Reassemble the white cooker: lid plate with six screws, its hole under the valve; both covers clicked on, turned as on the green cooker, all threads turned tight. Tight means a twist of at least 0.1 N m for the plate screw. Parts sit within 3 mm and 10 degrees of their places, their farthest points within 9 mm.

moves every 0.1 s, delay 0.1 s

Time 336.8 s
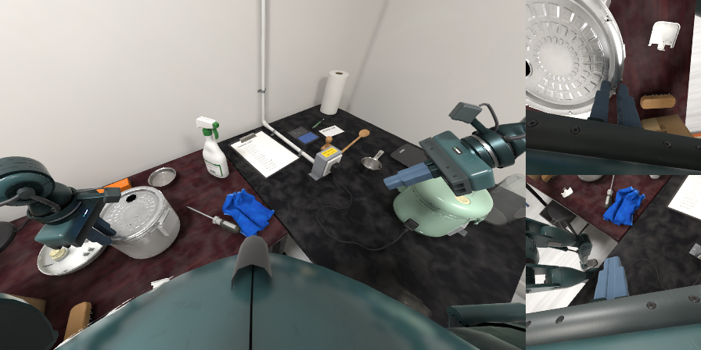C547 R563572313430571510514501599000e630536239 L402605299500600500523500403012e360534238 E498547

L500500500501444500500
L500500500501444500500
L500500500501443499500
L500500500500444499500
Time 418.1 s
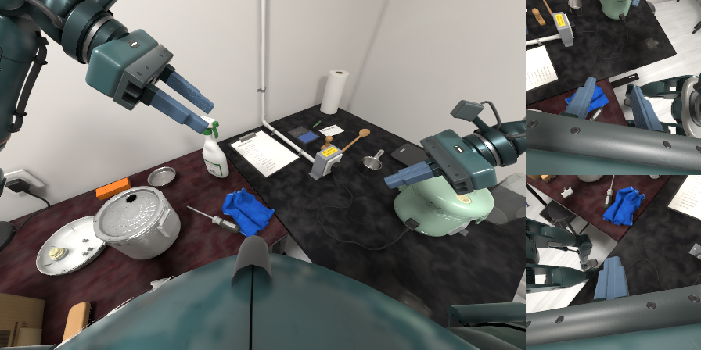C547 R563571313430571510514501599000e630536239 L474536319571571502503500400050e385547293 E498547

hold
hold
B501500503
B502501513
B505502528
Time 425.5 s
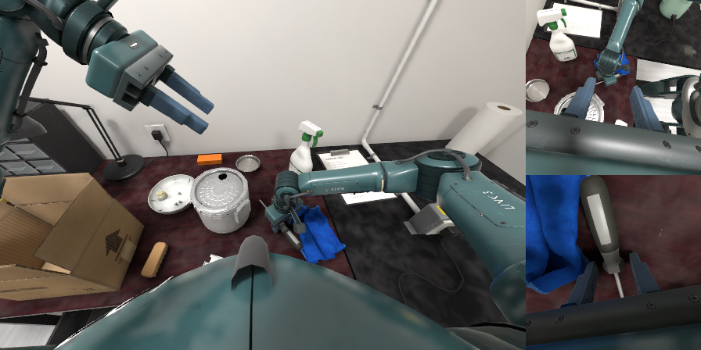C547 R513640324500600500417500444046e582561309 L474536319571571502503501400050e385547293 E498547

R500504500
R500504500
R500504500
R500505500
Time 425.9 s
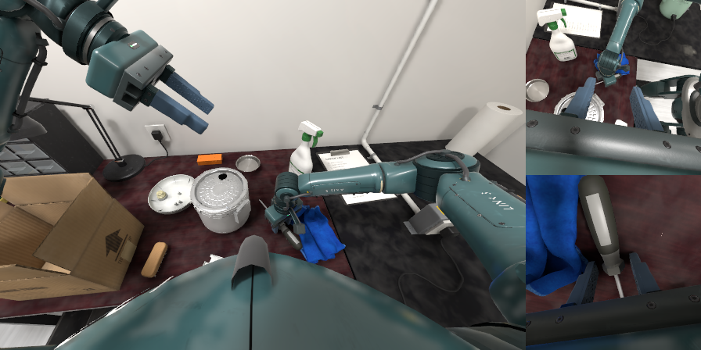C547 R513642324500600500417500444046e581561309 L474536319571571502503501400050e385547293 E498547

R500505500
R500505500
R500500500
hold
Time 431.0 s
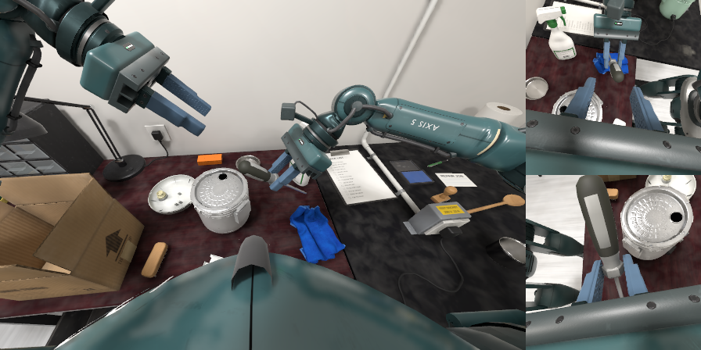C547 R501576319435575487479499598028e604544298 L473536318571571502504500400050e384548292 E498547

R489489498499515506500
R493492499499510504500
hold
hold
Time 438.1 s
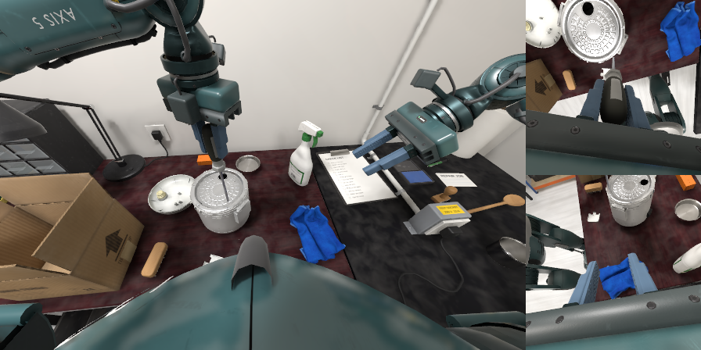C547 R548563320429571498496500600042e628538260 L473554319500600500594500465027e402514301 E498547

L500499500500450500500
L500500500500450500500
L500500500500450500500e500486494
L500499500500451500500
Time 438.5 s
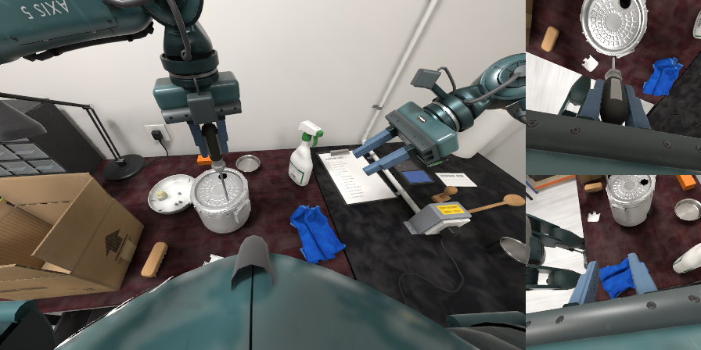C547 R548563320429571498496500600042e628538261 L473554319500600500592500538027e401510300 E498547

L500499500500450500500
L500500500500454499500
L500500500500472499500
L500500500500489500500
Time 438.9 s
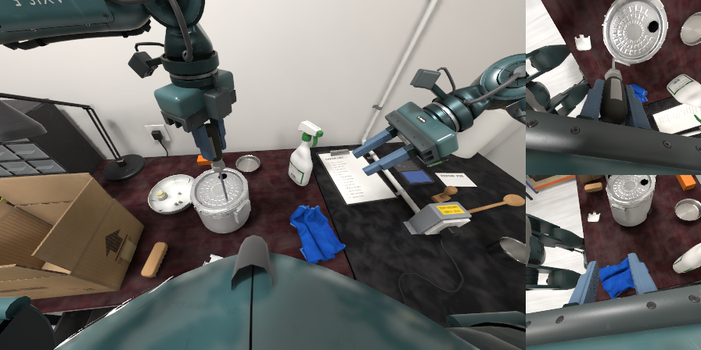C547 R548563320429571498496500600042e627538261 L473554319500600500544500590027e401505297 E498547

hold
hold
L498503500
L495507500
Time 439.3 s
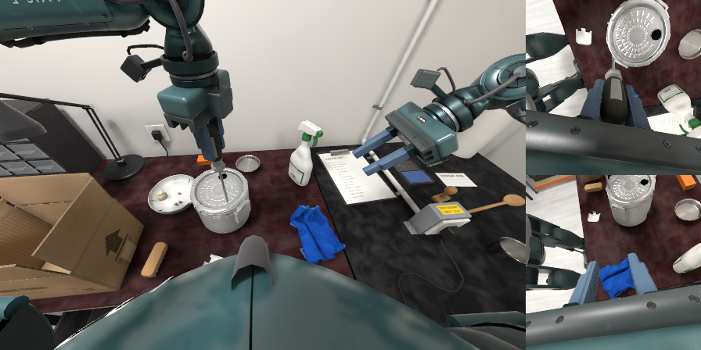C547 R548563320429571498496500600042e627538261 L473554319500600500535500594027e401504297 E498547

L494510500
L495509500
L497505500
hold
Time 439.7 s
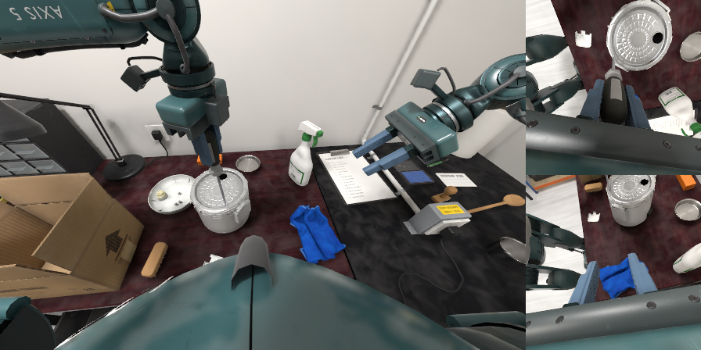C547 R548563320429571498496500600042e628538261 L471558319500600500535500594027e399506297 E498547

L500500500
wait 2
L501502500
L501503500
L500504500
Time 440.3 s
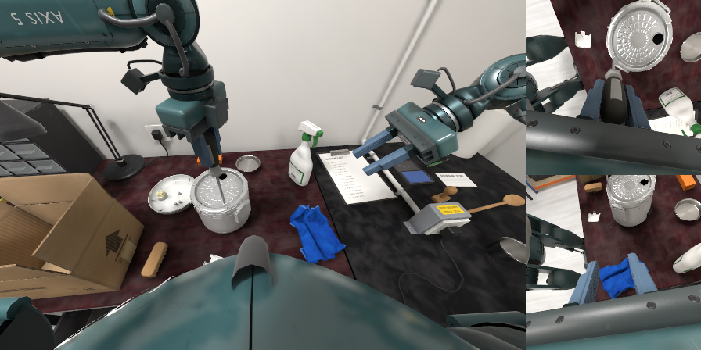C547 R548563320429571498496500600042e628538261 L471559319500600500535500594027e399507297 E498547

L500504500
L500505500
L500505500
L500504500
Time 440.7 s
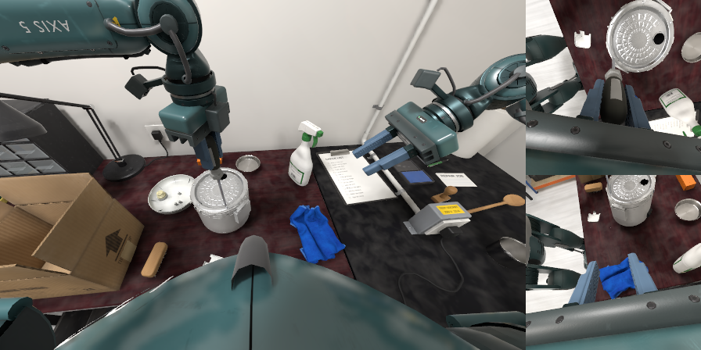C547 R548563320429571498496500600042e628538261 L471561319500600500535500594027e399507297 E498547

L500500500
hold
hold
hold
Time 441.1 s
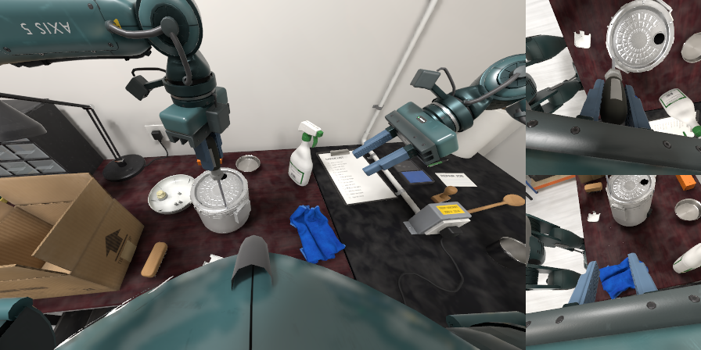C547 R548563320429571498496500600042e628538260 L471561319500600500535500594027e399507297 E498547

hold
hold
L500501500500506500500
L500503500500519500500
L499505500500529500500
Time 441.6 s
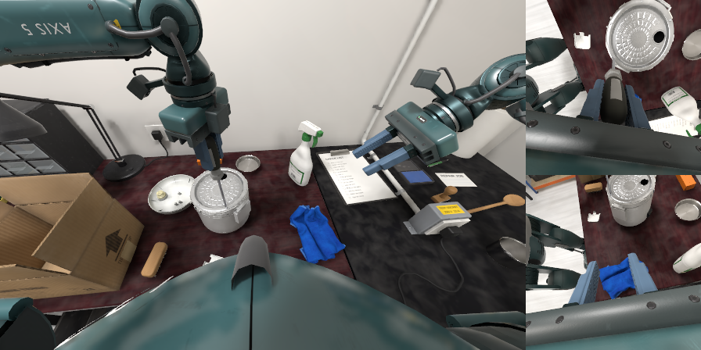C547 R548563320429571498496500600042e628538261 L471561319500600500542500591027e399508298 E498547

L499506500500533500500
L500507500500529500500
L500507500500520501500
L500506501500514500500
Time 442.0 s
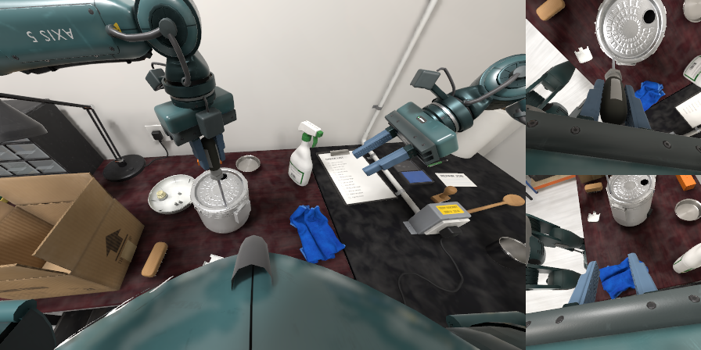C547 R548563320429571498496500600042e628538261 L471561319500600500576500565027e399511299 E498547

L499506501500512500500
L499507501500511500500
L500507501500511500500
L500507501500516501500
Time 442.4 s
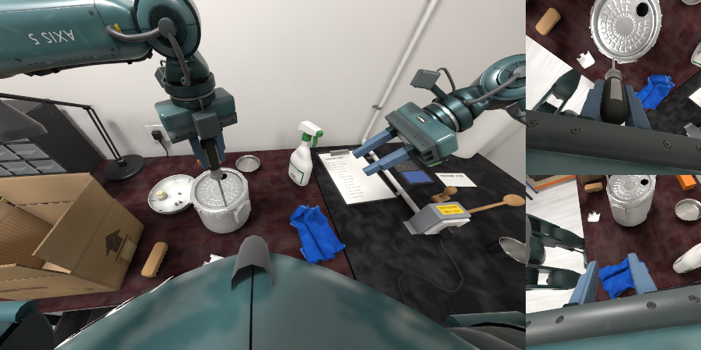C547 R548563320429571498496500600042e627538261 L471561319501600500586500552027e398512299 E498547

L500507501500524501500
L500506500500526500500
L499506500500520500500
L499507501500514500500
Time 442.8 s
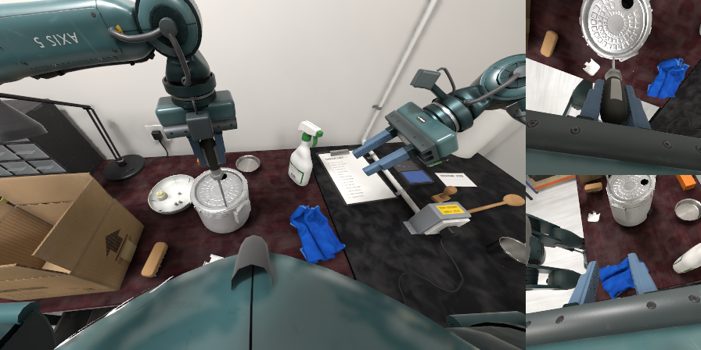C547 R548563320429571498496500600042e627538261 L471561319500600500597500522027e399513300 E498547

L500507501500512500500
L500506501500512500500
L500506501500512500500
L500507501500515500500
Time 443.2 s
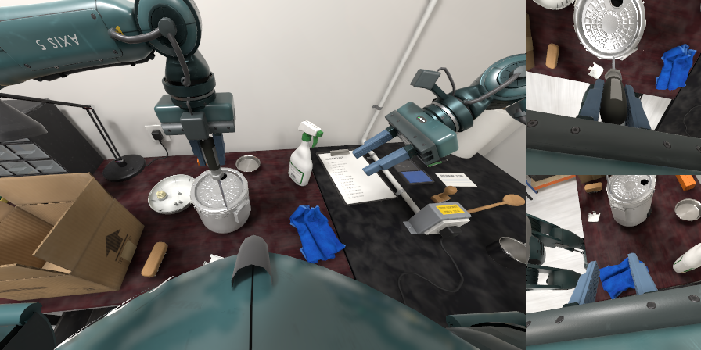C547 R548563320429571498496500600042e627538261 L471561319500600500600500505027e399515300 E498547

L500507500500524500500
L500507500500527500500
L500500501500492500500
hold
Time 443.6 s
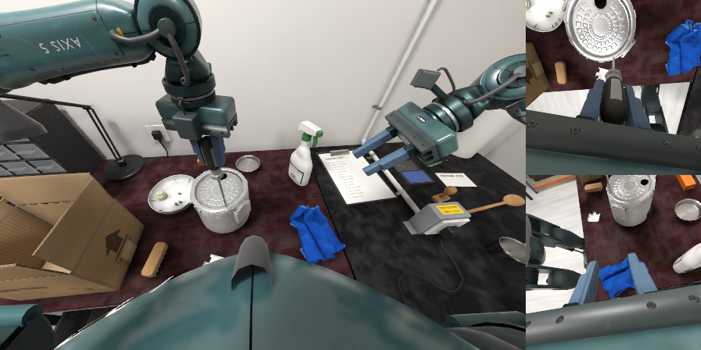C547 R548563320429571498496500600042e627538261 L471561319500600500598500478027e399516301 E498547

hold
hold
hold
L500501500
L500504500
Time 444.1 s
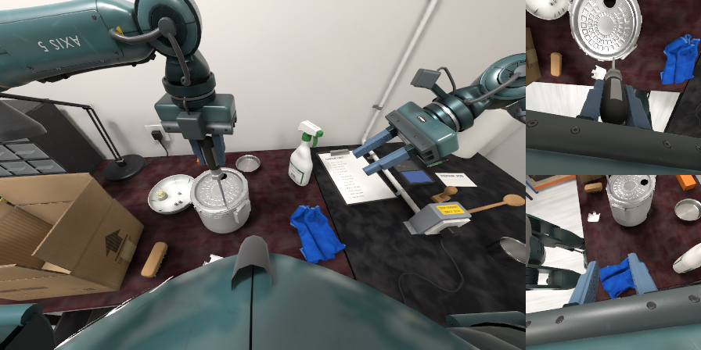C547 R548563320429571498496500600042e628538261 L471561319500600500600500494027e399516300 E498547

L500508500
L500509500
L500509500
L500508500
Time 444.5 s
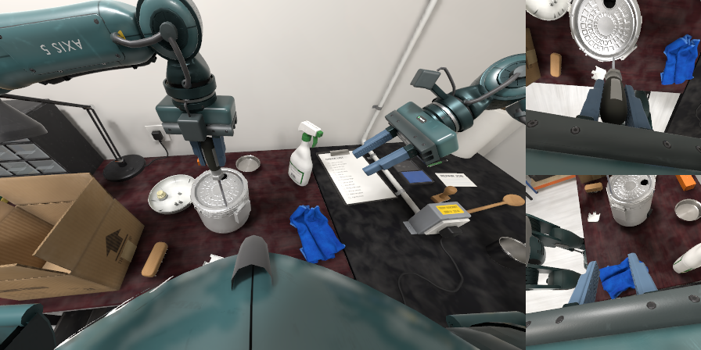C547 R548563320429571498496500600042e627538261 L471562319500600501600500494027e399516301 E498547

hold
L500507500
L500506500
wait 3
L500501500
hold
hold
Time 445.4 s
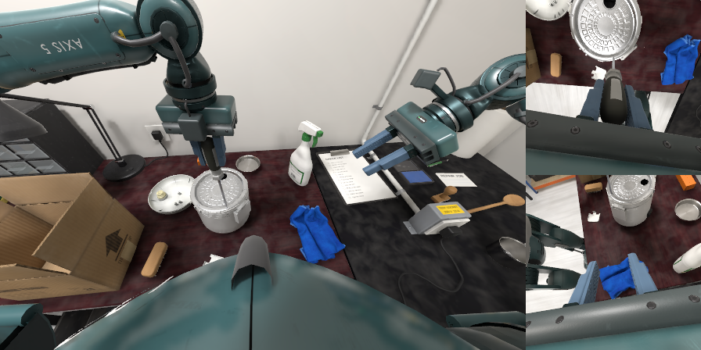C547 R548563320429571498496500600042e628538261 L471561319500600501600500494027e399516301 E498547

hold
L500501500499502500500
L500503500499514500500
L500505499499526500500
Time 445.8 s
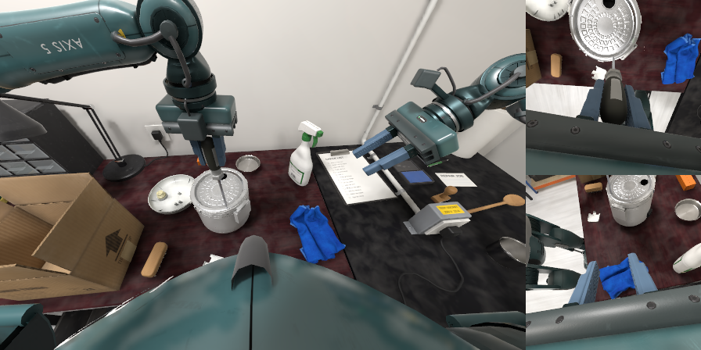C547 R548563320429571498496500600042e627538261 L471561319500600500600500490027e399516301 E498547

L500506499499532500500
L500506500499533500500
L500507500499533500500
L500507500499533500500
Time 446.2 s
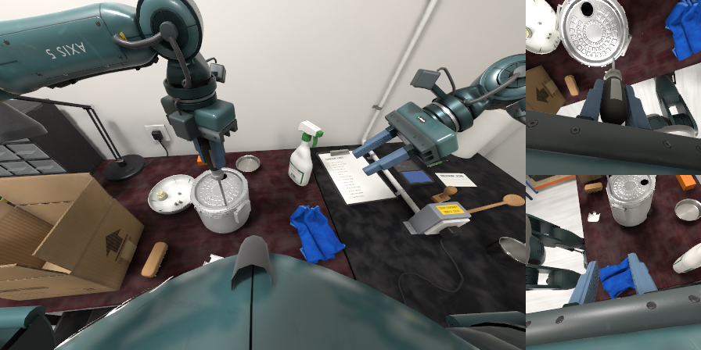C547 R548563320429571498496500600042e627538261 L471561319500600501585501447027e399518302 E498547

L500507500499533500500
L500506500499533500500
L500506500499533500500
L500507500498533500500
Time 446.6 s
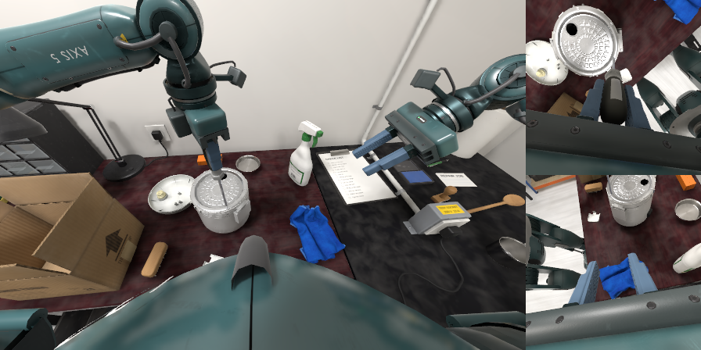C547 R548563320429571498496500600042e627538261 L471561319500600501550501413027e399521302 E498547

L500507500498534500500
L500506500499534500500
L500506499499533500500
L500507499498533500500
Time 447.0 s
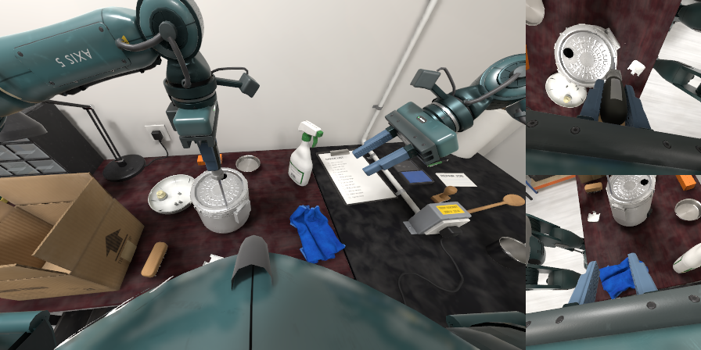C547 R548563320429571498496500600042e627538261 L471561319500600501503501400027e400523303 E498547

L500507500498533500500
L500506500498533500500
L500506499498533500500
L500507499498533500500
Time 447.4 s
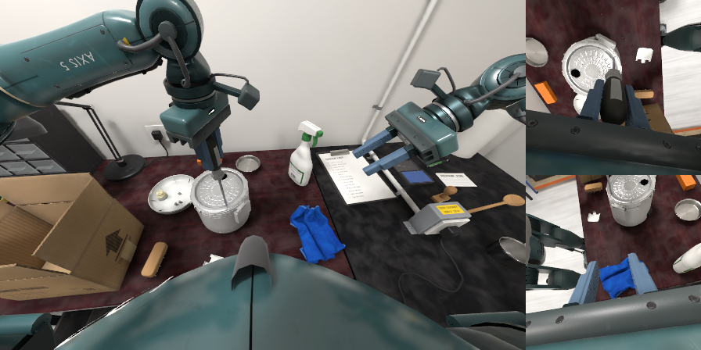C547 R548563320429571498496500600042e627538261 L471561320500600501456501410027e400525304 E498547

L500507499498534500500
L500506499498533500500
L500507499498533501500
L500507499499533501500
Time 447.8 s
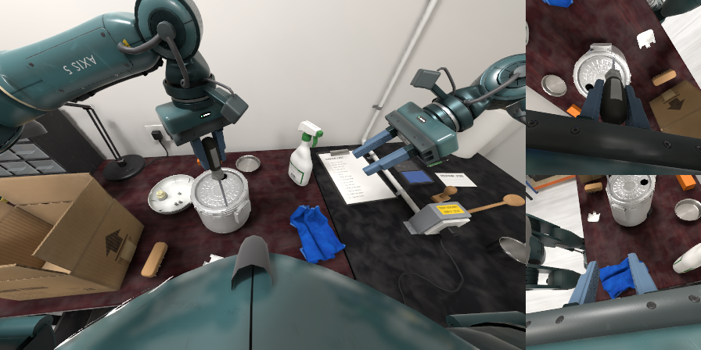C547 R548563320429571498496500600042e627538261 L471561320501600501419501442027e400528304 E498547

L500507499498533500500
L500507499498531500500
L500507499498520501500
hold
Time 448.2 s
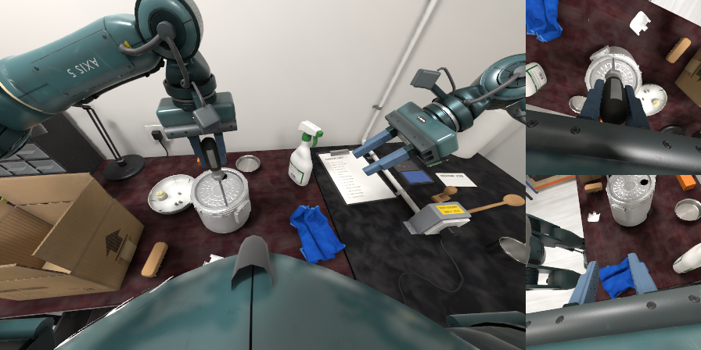C547 R548563320429571498496500600042e628538261 L471561319501600501402501483027e401530305 E498547

hold
hold
L499498500499500500500
L499497500499497500500e497489497
L500497500499478500500e495473493
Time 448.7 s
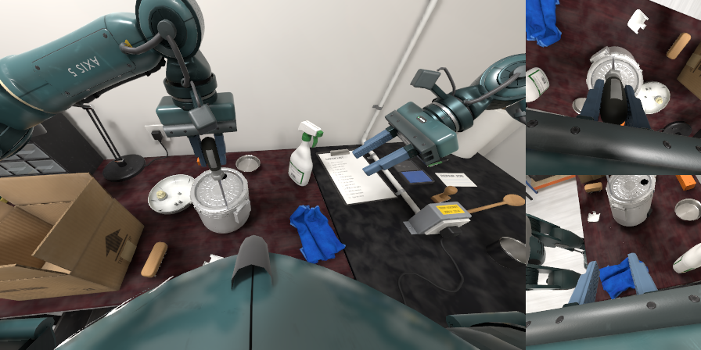C547 R548563320429571498496500600042e628538260 L471561319500600500401500485027e401529305 E498547

L500498500500458500500e495472492
L500498500500448499500
L500498500500447499500
L499498500500448500500
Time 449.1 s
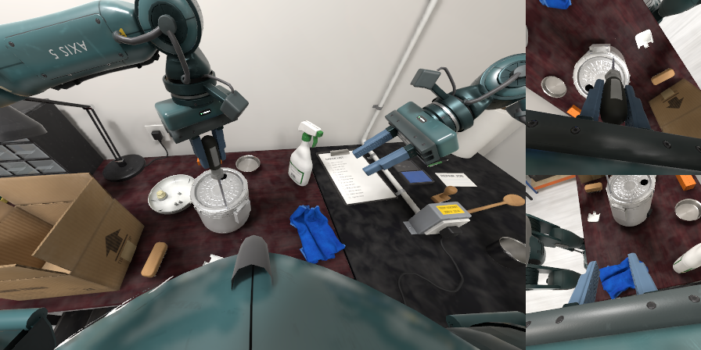C547 R548563320429571498496500600042e627538261 L471560319500600500428500430027e399520302 E498547

L500498500500447500500e499489496
L500499500500446499500
L500499500501447499500
L500499500500448500500
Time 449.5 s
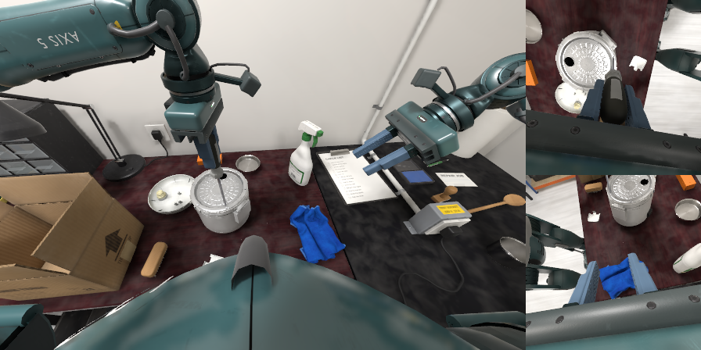C547 R548563320429571498496500600042e627538261 L471560319501600500500500400027e399516301 E498547

L500498500500448500500e500488496
L500499500500447500500
L500499500500446500500
L500499500500446500500
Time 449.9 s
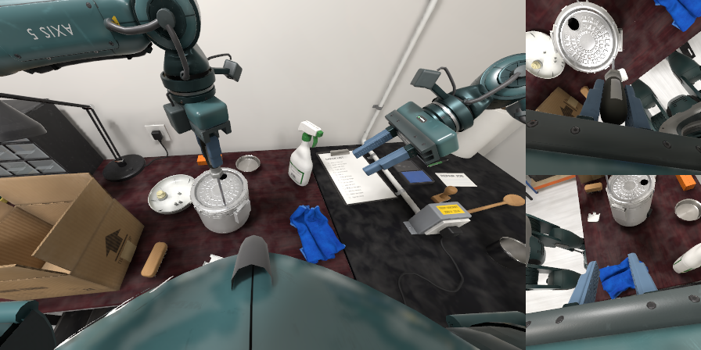C547 R548563320429571498496500600042e627538261 L471559319500600500571500429027e399512299 E498547

L500498500500447500500e501487495
L500498500500447499500
L500499500500446499500
L500499500500447500500e502487494
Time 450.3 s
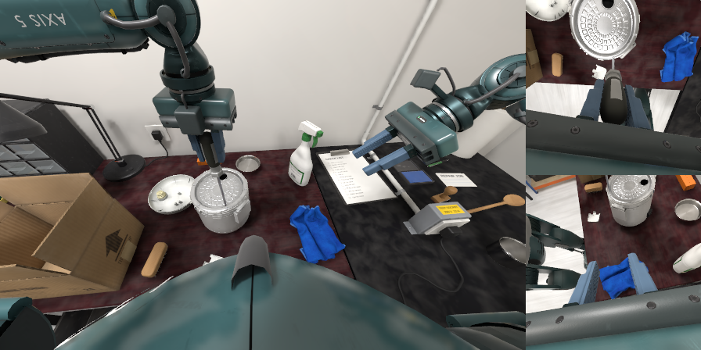C547 R548563320429571498496500600042e627538261 L471559319501600500600499502027e399507297 E498547

L500499500500447500500
L500498500500447500500
L500498500500447500500
L500499500500447500500e504485493
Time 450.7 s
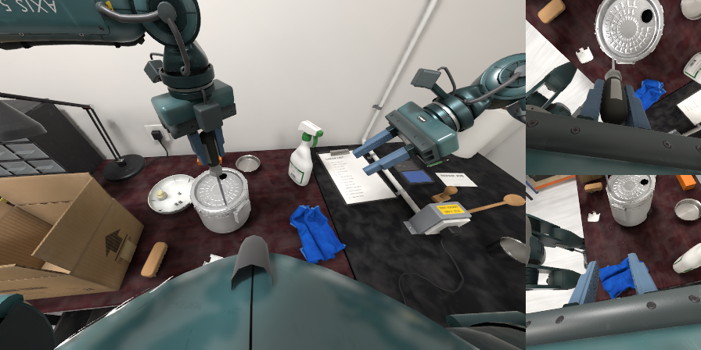C547 R548563320429571498496500600042e628538261 L471558319500600500568500573027e400502295 E498547

L500499500500450500500
L502498498500469500500
L504497497499489500500
hold
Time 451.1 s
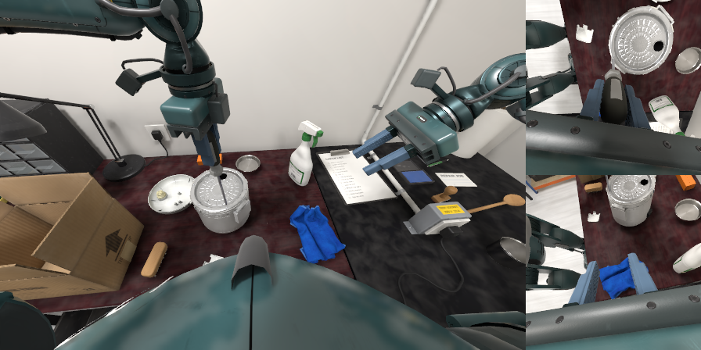C547 R548563320429571498496500600042e628538261 L472558319500600499518501598027e402496292 E498547

hold
hold
L497504502
L495507504
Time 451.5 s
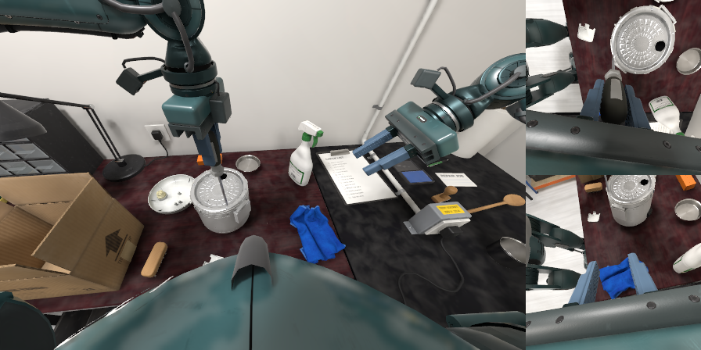C547 R548563320429571498496500600042e628538261 L472557318500600499517501598027e402496293 E498547

L496505503
hold
hold
L500500500
L499502500
